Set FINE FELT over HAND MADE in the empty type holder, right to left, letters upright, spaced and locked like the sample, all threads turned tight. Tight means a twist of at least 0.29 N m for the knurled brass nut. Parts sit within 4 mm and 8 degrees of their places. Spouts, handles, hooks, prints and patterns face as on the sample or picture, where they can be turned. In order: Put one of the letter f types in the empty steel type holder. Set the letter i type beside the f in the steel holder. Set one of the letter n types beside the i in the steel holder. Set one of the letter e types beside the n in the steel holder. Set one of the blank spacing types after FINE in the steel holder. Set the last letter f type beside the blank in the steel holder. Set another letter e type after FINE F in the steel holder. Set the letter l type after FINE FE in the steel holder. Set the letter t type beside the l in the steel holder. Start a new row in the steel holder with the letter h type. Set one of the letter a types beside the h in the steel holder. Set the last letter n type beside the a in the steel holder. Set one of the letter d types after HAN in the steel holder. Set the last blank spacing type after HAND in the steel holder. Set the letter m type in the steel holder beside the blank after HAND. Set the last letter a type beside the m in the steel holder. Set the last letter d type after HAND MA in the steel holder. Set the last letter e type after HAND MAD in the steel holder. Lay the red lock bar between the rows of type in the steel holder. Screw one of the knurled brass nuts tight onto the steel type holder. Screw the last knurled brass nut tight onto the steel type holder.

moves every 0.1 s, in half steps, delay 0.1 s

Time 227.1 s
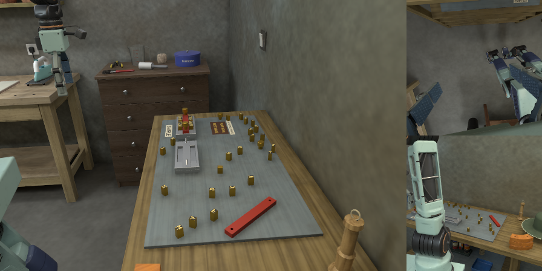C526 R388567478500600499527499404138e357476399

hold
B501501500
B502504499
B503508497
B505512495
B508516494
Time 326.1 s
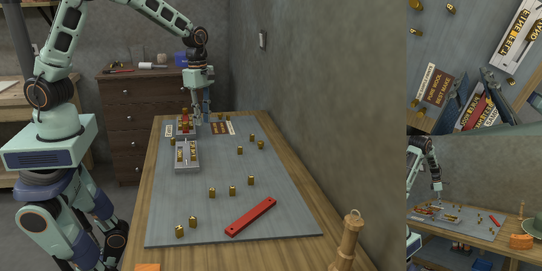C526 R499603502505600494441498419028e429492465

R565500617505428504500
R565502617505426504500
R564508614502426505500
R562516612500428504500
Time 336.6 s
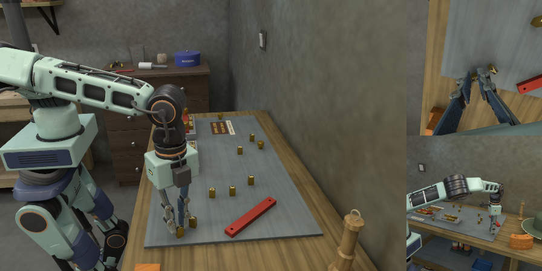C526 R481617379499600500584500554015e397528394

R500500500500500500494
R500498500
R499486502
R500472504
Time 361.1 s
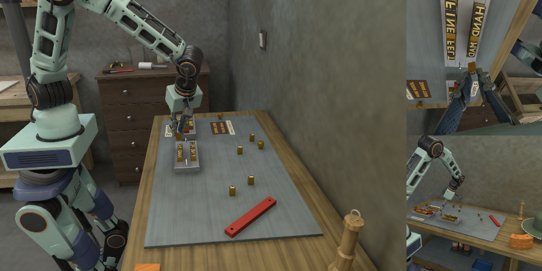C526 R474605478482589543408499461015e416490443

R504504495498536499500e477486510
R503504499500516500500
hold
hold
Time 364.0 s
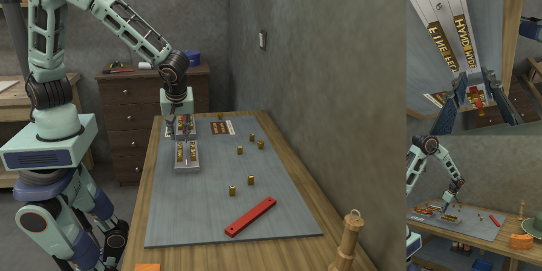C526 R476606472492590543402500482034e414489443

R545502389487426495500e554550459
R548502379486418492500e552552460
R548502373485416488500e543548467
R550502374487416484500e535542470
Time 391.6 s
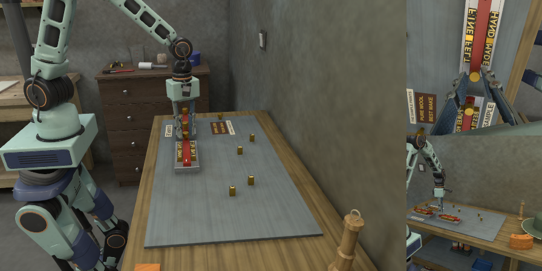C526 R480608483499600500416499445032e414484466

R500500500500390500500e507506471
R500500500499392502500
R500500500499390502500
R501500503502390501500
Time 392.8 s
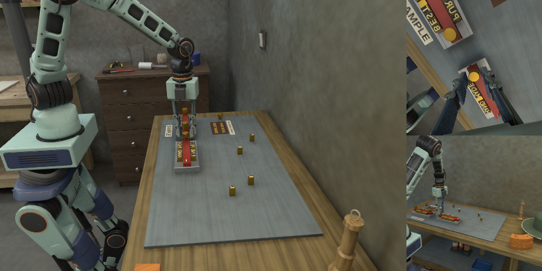C526 R480608483499600500600501496032e417490445

R500500500502392501500e512530451
R500500500502390501500
R500500500500390500500
R500502500500392500500e516540453
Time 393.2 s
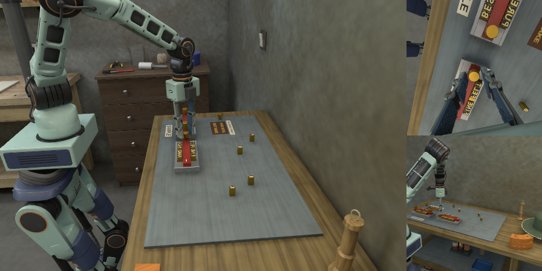C526 R480608482499600500570500572032e420496435

R500502500500392500500
R500500500500392500500
R499500502500388500500
R500500500500390500500e518548460
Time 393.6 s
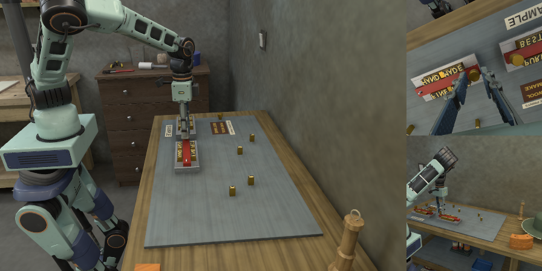C526 R480608483499600500484500599032e424507424

R501500498500406500500
R500502500500434500500
R499500502500462500500
R500500500500484500500
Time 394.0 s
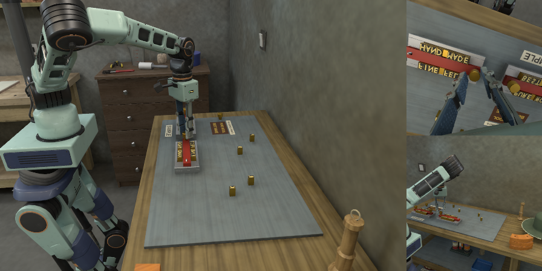C526 R480608483500600500436500577032e426514419

hold
hold
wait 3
R500502500
hold
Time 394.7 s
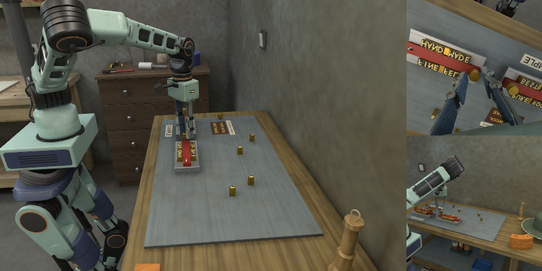C526 R480608483500600500435500576032e426514418

hold
hold
R500500500500500500489
hold
hold
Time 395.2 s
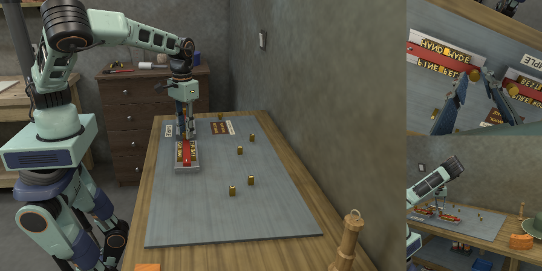C526 R480608483500600500435500576028e426514418

hold
R500500500500510500500
R500500500500526500500
R500500500500554500500
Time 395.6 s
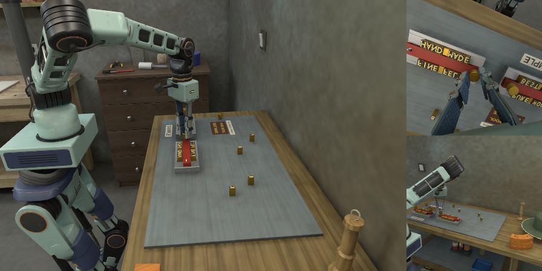C526 R480608483499600500437500578022e426514419

R500500500500586500500
R500500500500604500500e484460530
R500500500500610500500
R500500500500612500500
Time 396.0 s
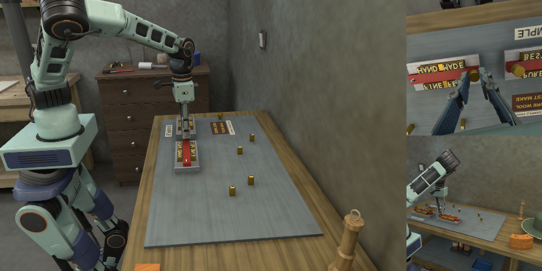C526 R480609483499600500490500599022e424507424

R500500500498612499500
R500500500497610501500e487464544
R500500500499610502500
R500500500500610500500
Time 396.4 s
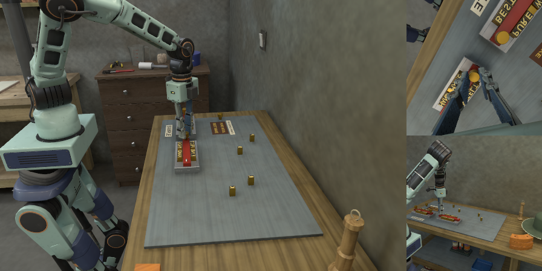C526 R480609483499600500575500566022e420496436

R500500500498612499500
R500500500497610501500
R500500500500610500500e491478541
R500500500500610500500
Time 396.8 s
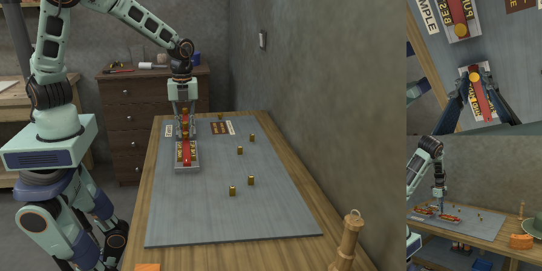C526 R480609483499600500599501486022e417490446

R500500500497610501500
R500500500497612501500
R500500500500612500500
R500500500500612500500e494490528
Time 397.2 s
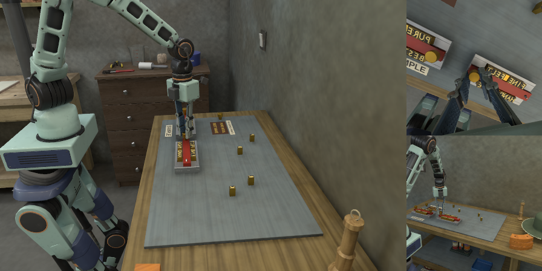C526 R480609483499600500555501417022e415486455

R500500500500610500500
R500500500500610500500
R500500500498610499500
R500500500499612502497
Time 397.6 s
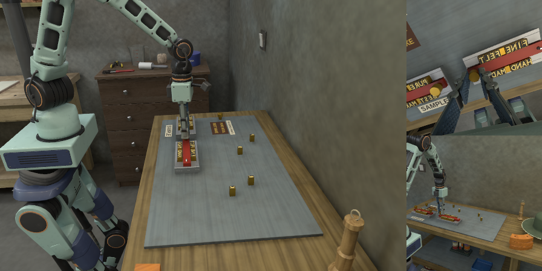C526 R480609483499600501485500401023e415485460

R500500500500612500500
R500500500498610499500e495496518
R500500500498610499500
R500500500500612500500
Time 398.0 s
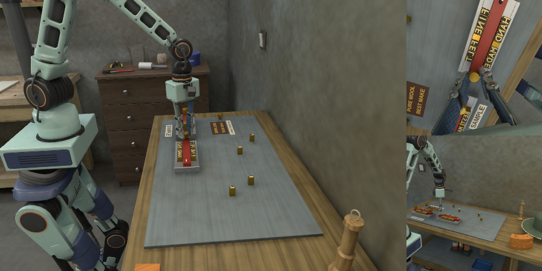C526 R480609483499600500416499446023e414484465

R500500500500612500500
R500500500500612500500
R500500500500610500500
R500500500500598500500
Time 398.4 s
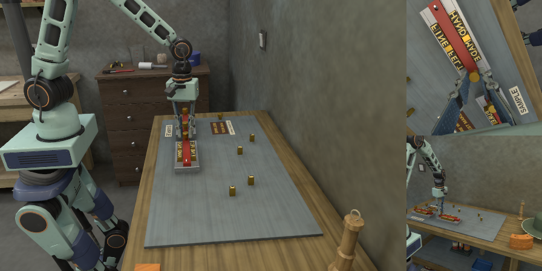C526 R480609482499600500407499536023e413483471

R500500500500570500500
R500500500500540500500
R500500500500516500500
R500500500500504500500
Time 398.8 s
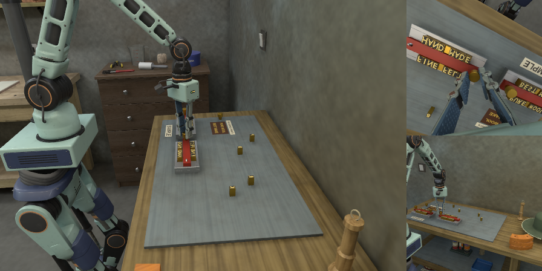C526 R480609483499600500432499573023e413483473

hold
hold
R500500500500500500490
R500500500500500500490
R500500500500500500490
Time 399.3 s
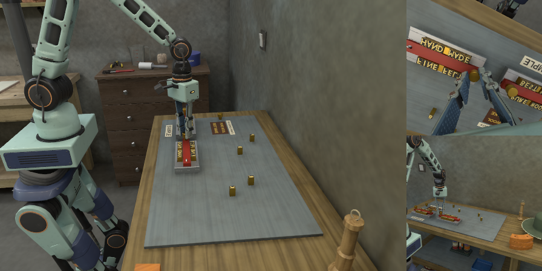C526 R480609483499600500432499574022e413483472

hold
hold
hold
R500502500500504500500
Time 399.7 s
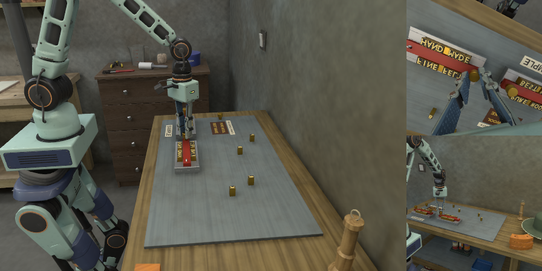C526 R480609483499600500432499574022e413483472

R500506500500512500500
R500508500500522500500
R500508500500530500500
R500508500500534500500
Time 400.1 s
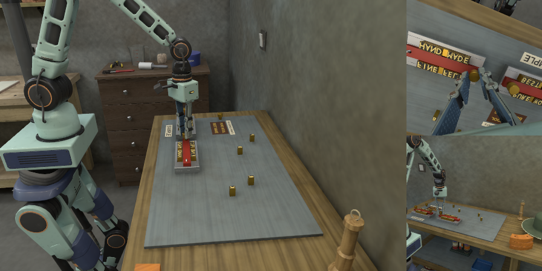C526 R480609483499600500440499580022e413483473

R500508500499534502500e504502500
R500508500499530502500
R498508499500524500500
R498508499500516500500
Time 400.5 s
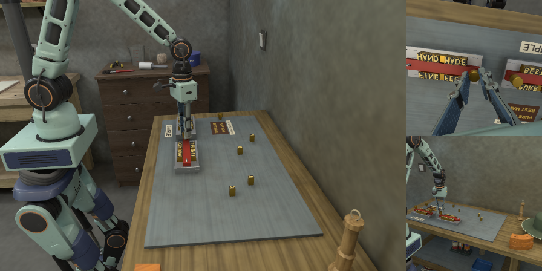C526 R480609483499600500457500590022e413483473

hold
hold
R498504499499504502510
R498502499
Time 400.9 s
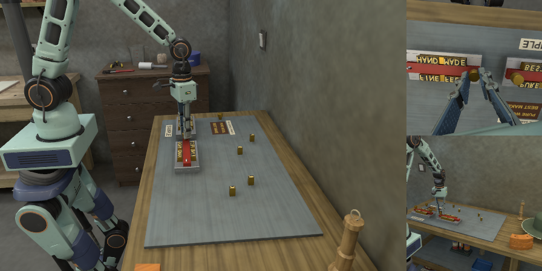C526 R480609483499600500460500592022e413483474

R498502499500504500500
R500496500
R500484500
R502470501
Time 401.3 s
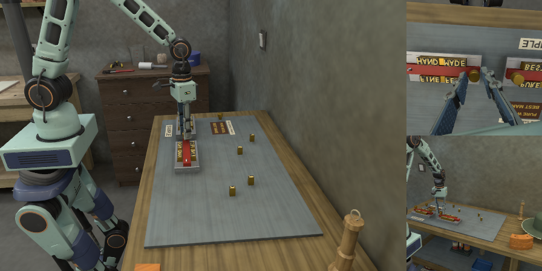C526 R480608483499600500462500592032e412483474

R504452506500494500500
R507444515502482501500
R519450541500456500500
R532464563499432502500
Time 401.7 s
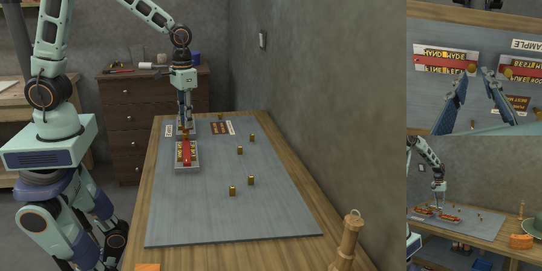C526 R482597487500600500447500585032e408481474

R541482582499412502500
R545496590500402500500
R544500594500400500500e558528509
R545502596502398501500
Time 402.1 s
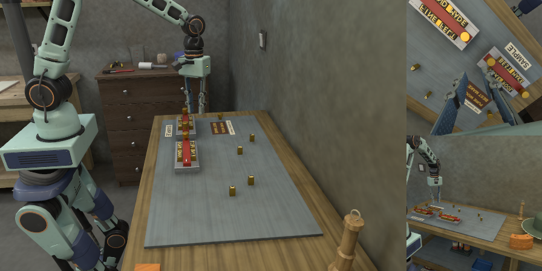C526 R492594506499600499404499529032e419486477

R547502595503396499500
R545504594503398499500
R544514594503396499500
R545526594503396499500
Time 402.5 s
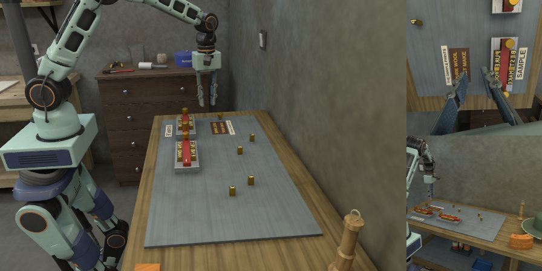C526 R502596527498600499412498452032e434496482

R546538592501400498500e571572533
R542544587501406498500
R534548569503424499500
R523544547503448499500
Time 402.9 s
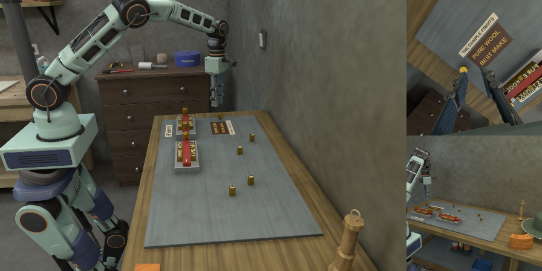C526 R512605545498600499464499407032e448512490

R512534524501472498500
R505524508501488498500
hold
hold
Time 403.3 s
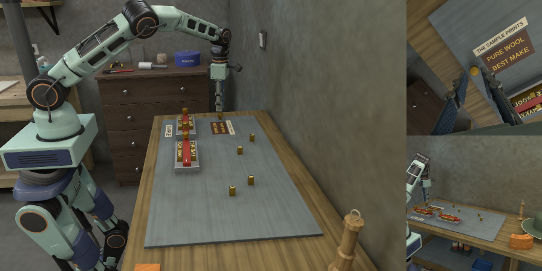C526 R513611548499600499477499403032e451517493

R498500499
hold
R500502500
R502510501
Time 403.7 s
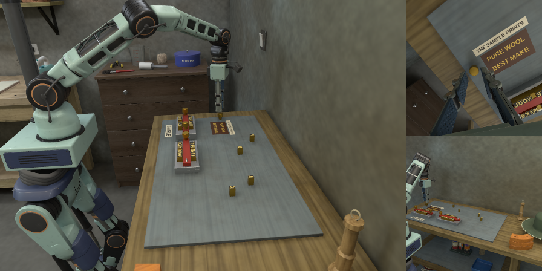C526 R513611548499600500477499403032e450517492

R500520500
R500526500
R500526500
R500522500
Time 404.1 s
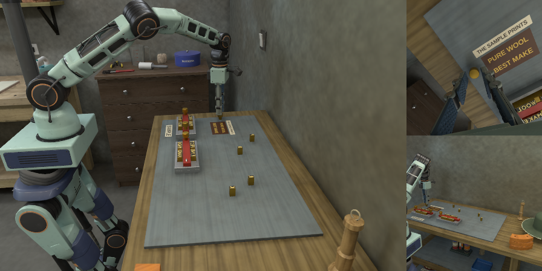C526 R513615548499600500477499403032e451518492

R499514502
hold
R500502500
hold
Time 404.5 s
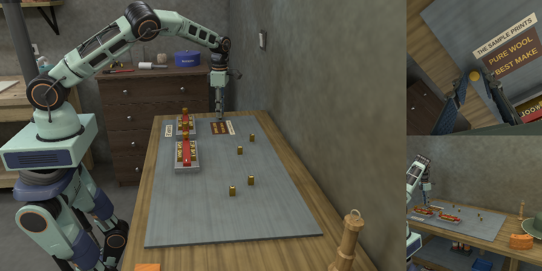C526 R513618548499600500477499403032e452519493

hold
R500500500500500500478
hold
hold
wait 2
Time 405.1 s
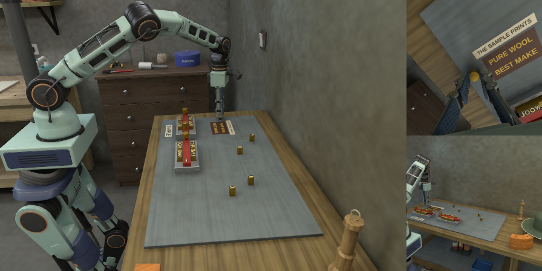C526 R513618548499600500477499403022e452519493

hold
R500496500
R500486500
R500472496500496500500
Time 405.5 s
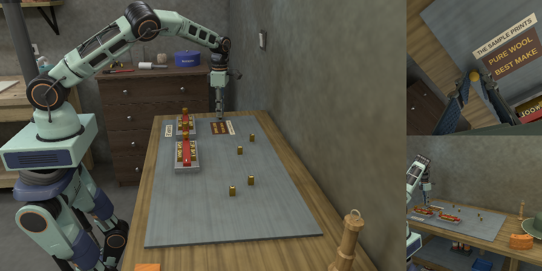C526 R513618548499600500477499403022e452519493

R494456481500482500500
R488446463500462500500
R483452438500436500500e484462436
R477466419499416502500e484464419
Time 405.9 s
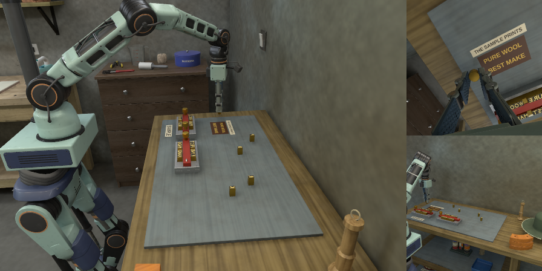C526 R512609544500600500491500400021e449513488

R475484407499406502500e481468414
R474494405499402502500e480474413
R472500406499402502500e479480415
R474500406499400502500e476484416
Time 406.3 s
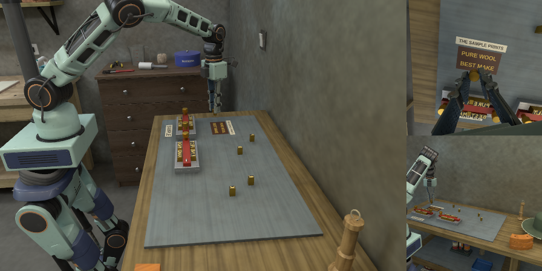C526 R506604525500600500557500418021e444506470

R474500406499400502500e474490417
R474500405499400502500e469494418
R474500405499402502500e467500419
R474500405499400502500e466504416
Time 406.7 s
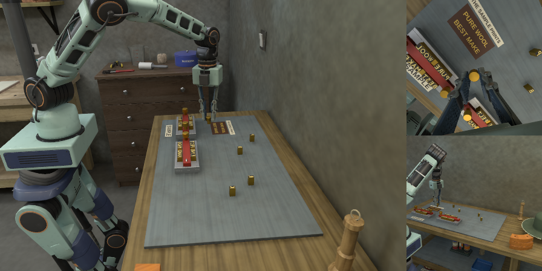C526 R499604501500600500599500489021e436503446

R474500406500400500500e463508417
R472500406500400500500e461514417
R472500406499400502500e459520418
R474500405497400501500e458526420
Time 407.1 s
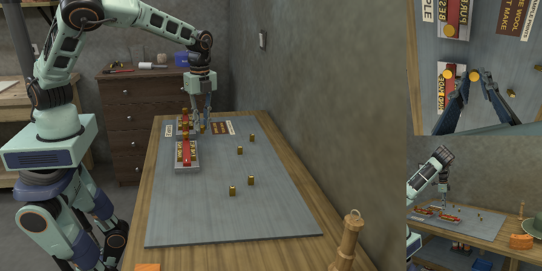C526 R494604483500600501585500553021e429505432

R474500405500400500500
R474500406500400500500
R474502406499402502500
R476502416499410502500
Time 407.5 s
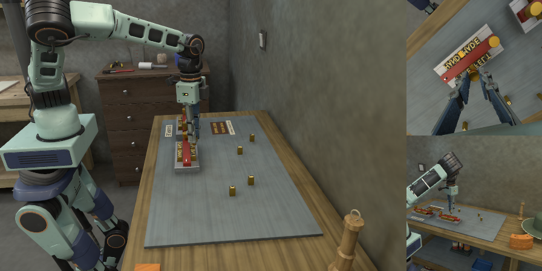C526 R488604462500600501524499597021e417511414

R481504433500428500500e463536452
R487506455498450499500e474528467
R494506476498472499500
R498504493
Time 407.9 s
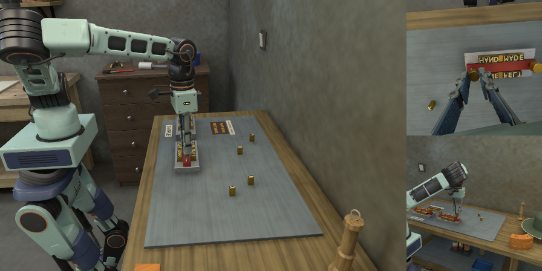C526 R483605447500600501470499595021e408518404

hold
R499500502499500502500
hold
R500500500500500500500
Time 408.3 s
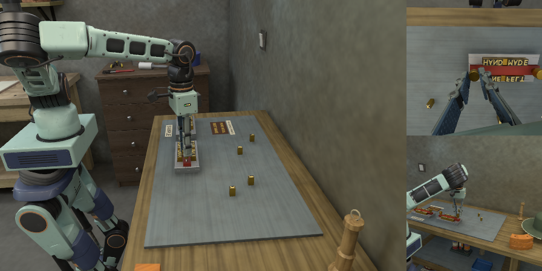C526 R483605446500600500466500594021e408519403

hold
R500504500
R501510503
R501510503
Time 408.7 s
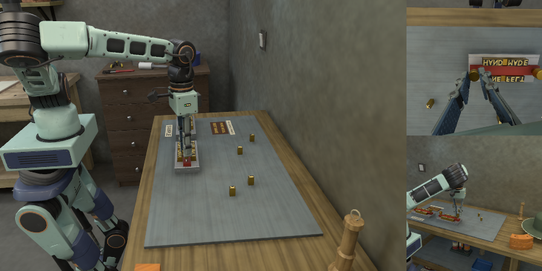C526 R483606446500600500466500594021e408519403

R500508500
R500508500
R500506500500504500500
R500504500500520500500
